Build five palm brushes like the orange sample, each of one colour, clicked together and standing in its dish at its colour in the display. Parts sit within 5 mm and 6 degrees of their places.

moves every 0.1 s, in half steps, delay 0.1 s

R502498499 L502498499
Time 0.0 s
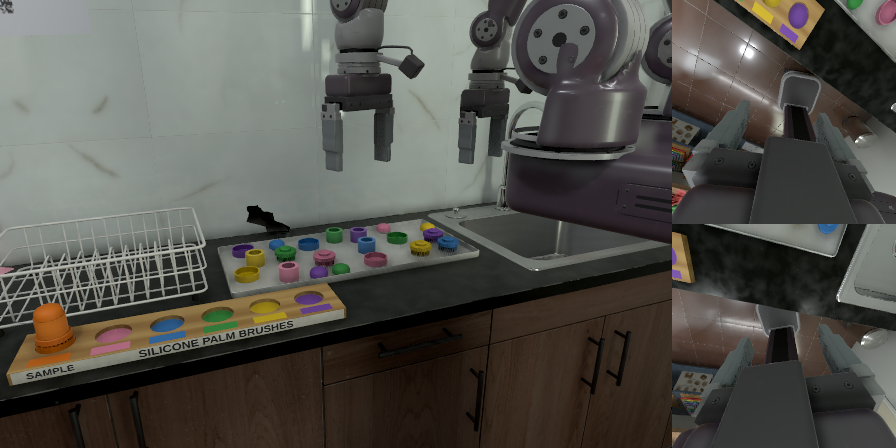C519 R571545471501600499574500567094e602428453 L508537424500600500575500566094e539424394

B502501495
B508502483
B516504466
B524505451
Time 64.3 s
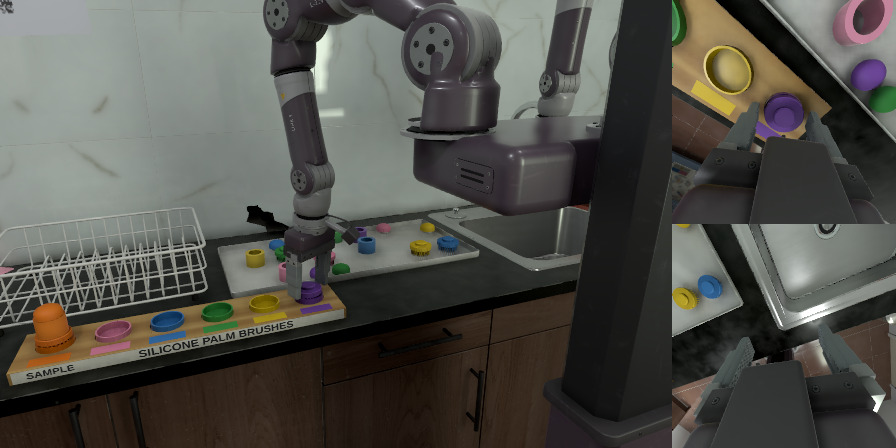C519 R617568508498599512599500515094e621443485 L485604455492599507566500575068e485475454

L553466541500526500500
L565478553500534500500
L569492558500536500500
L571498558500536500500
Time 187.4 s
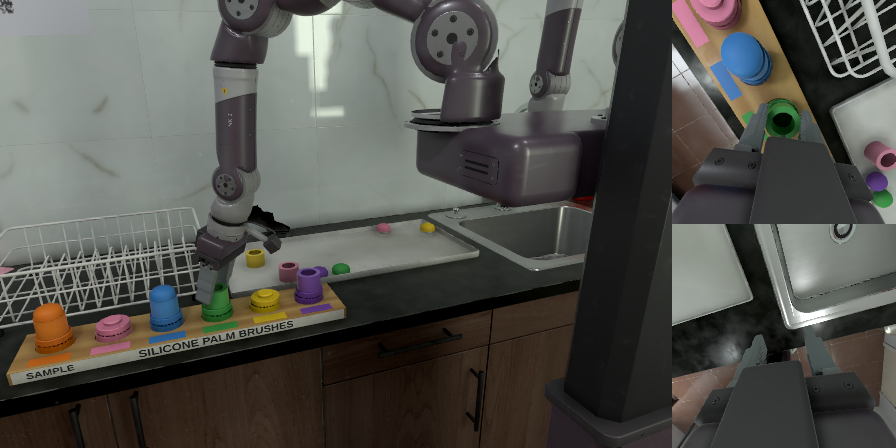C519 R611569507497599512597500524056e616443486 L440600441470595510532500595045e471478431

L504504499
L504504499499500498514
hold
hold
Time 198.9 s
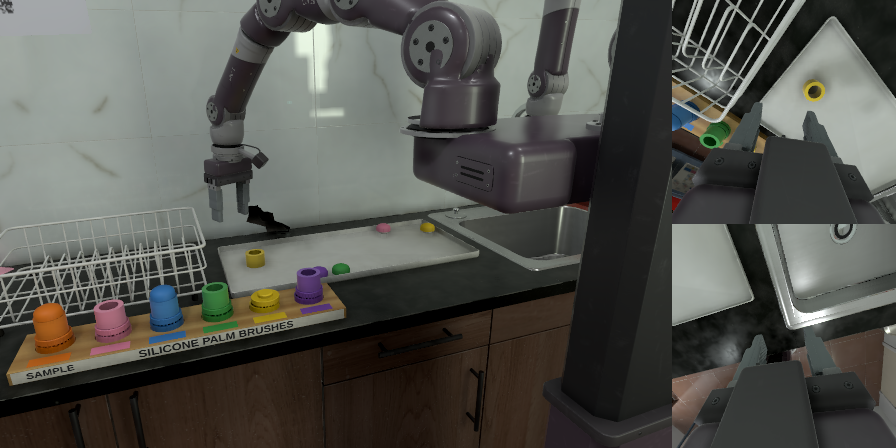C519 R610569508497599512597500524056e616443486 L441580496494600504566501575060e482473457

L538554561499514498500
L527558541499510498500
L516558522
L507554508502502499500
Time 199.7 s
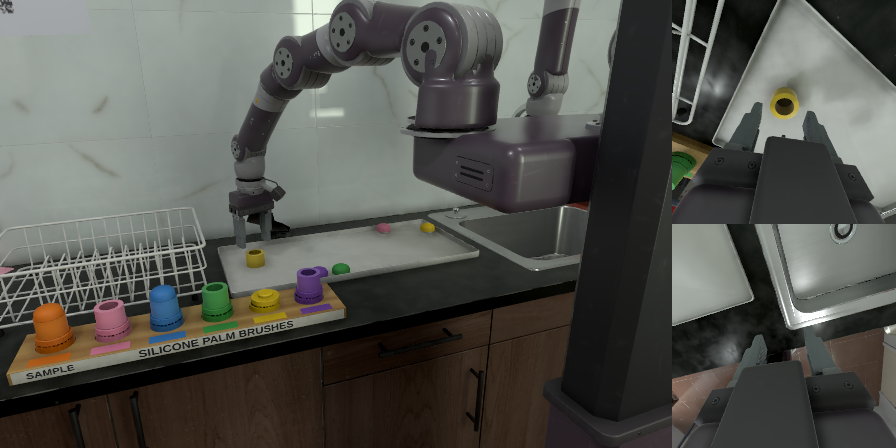C519 R610569507497599512597500524056e616443486 L448602508496600504574500567060e486498467

hold
hold
hold
L502516499
L502532499
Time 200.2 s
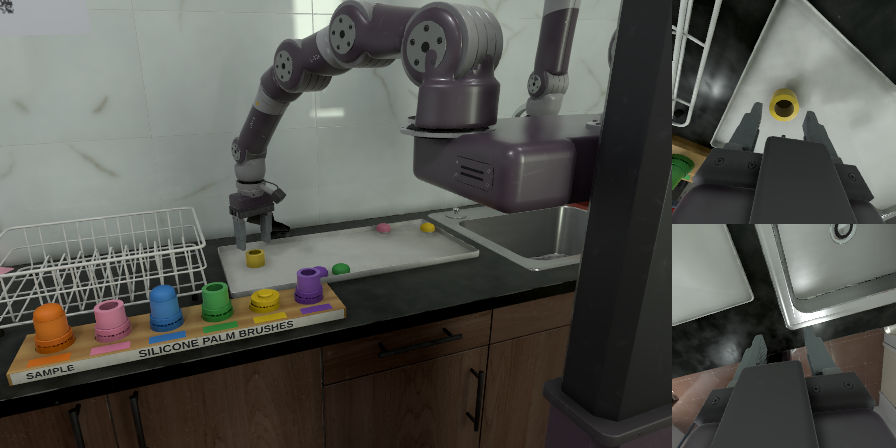C519 R610569508497599512597500524056e616443486 L448602508496600504574500567060e486499467

L503538501
L503534501
L502524499500502500500
L500508500
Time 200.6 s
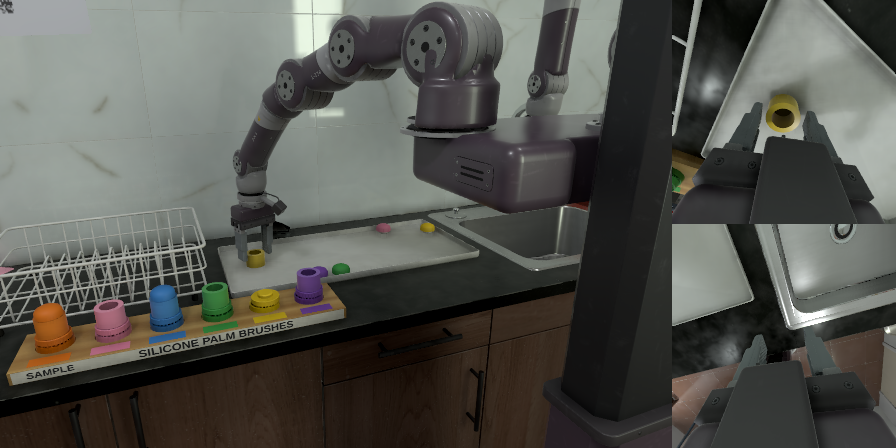C519 R610569508497599512597500524056e616443486 L449610509497600504574500567060e486508466

L501502497
hold
hold
L502496499500500500472
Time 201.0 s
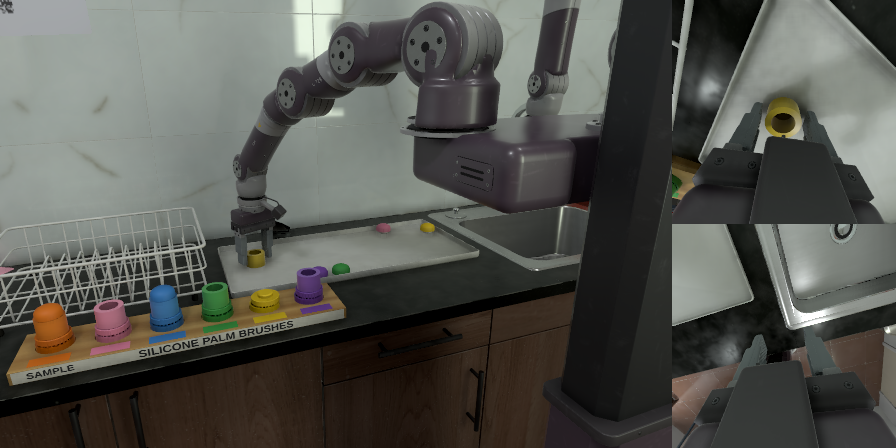C519 R610569507497599512597500524056e616443486 L448612509497600504574500567060e486510466

hold
hold
hold
L503494497
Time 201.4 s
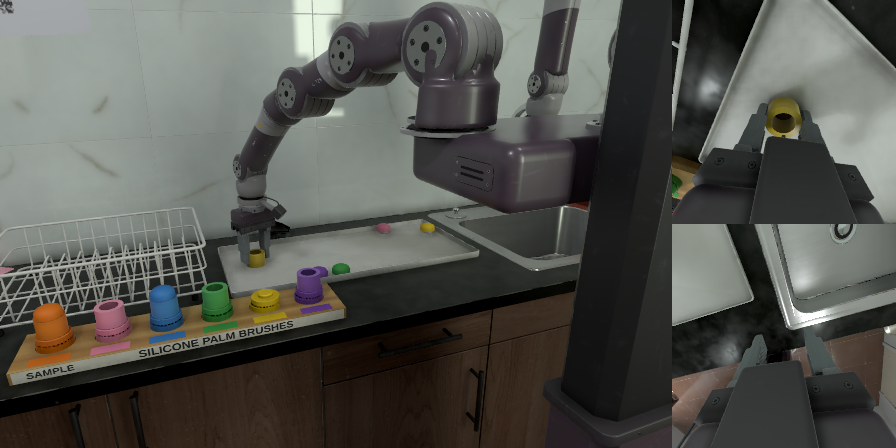C519 R610569508497599512597500524056e616443486 L448612509497600503574500567046e486510466

L503478497
L502458495
L505438479500496500500
L508428457500494500500
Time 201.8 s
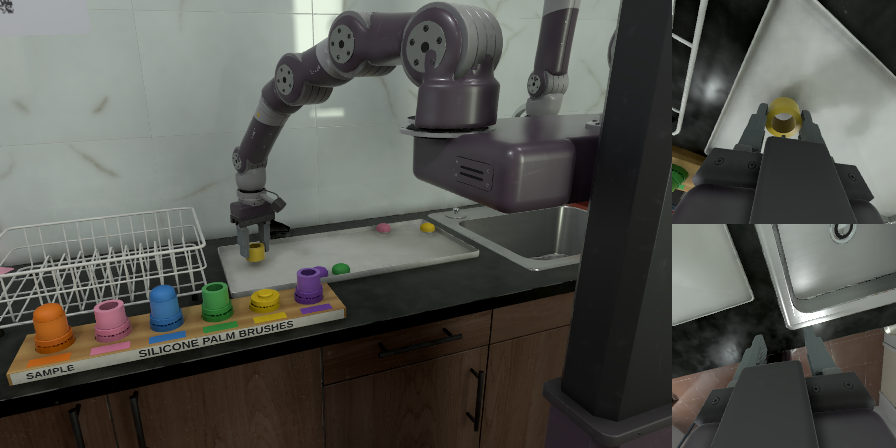C519 R610569508497599512597500524056e616443486 L449604507496600504574500568046e485499466

L513444428500492500500
L515468405499488498500
L515478399497484499500
L515480399497484499500
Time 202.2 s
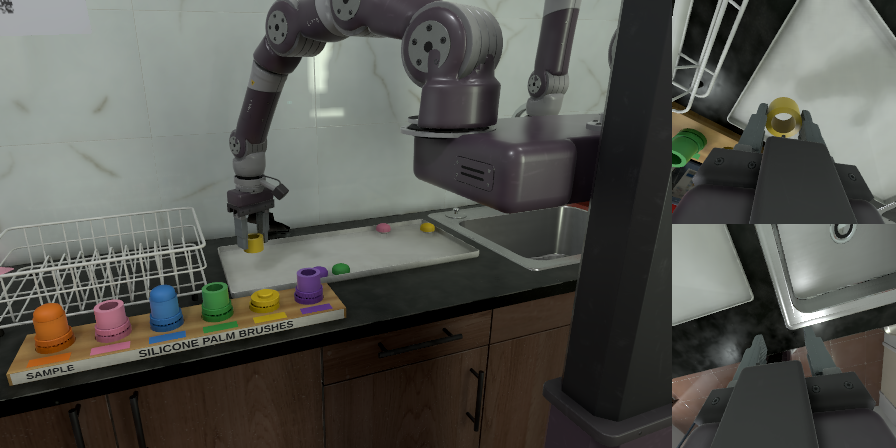C519 R610569507497599512597500524056e616443486 L451596492496600505569499573046e484483461

L515482399497484499500
L515482399497482499500
L517480397498480501500
L515482399500480500500
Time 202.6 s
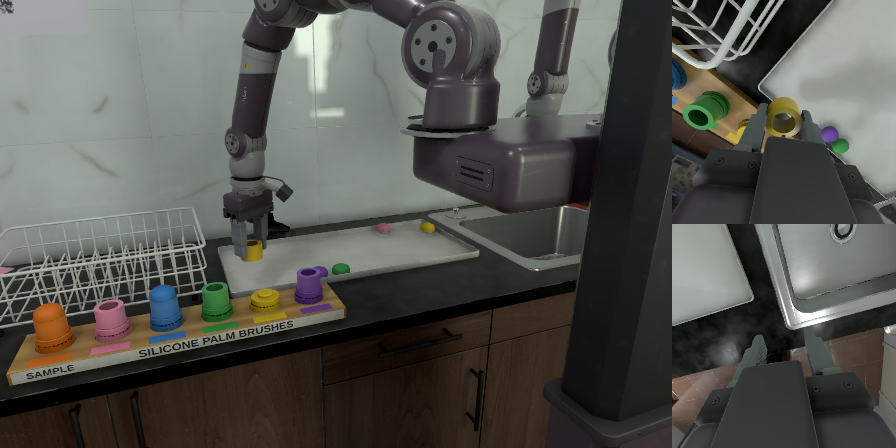C519 R610569508497599512597500524056e616443486 L454591467495600503557500582046e481470448

L514488408499480498500
L513496423497482499500
L509506452498488501500
L503514480
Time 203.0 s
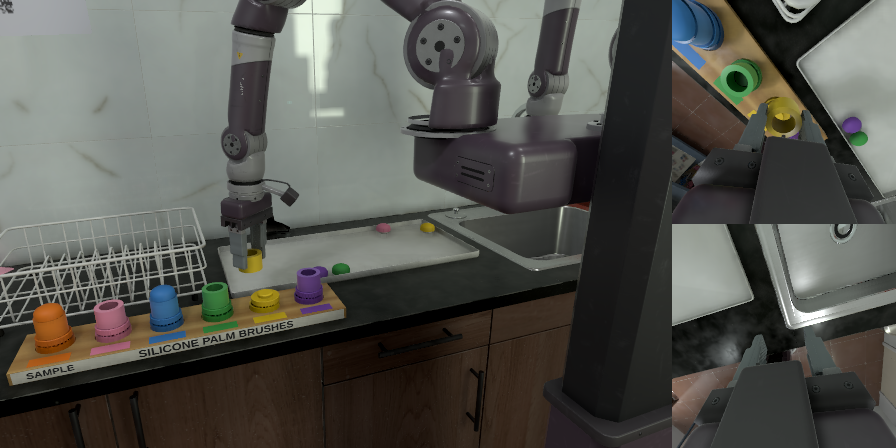C519 R610569507497599512597500524056e616443486 L457590452495600503546500589046e479466440

L501512496
L502506499
L501502497
hold
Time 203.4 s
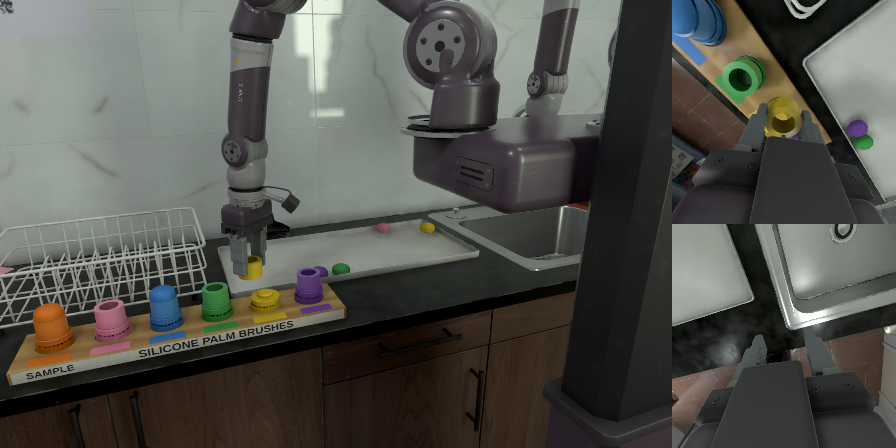C519 R610569508497599512597500524056e616443486 L457593451495600502546500589046e478468440

hold
hold
L511500496
L522502490
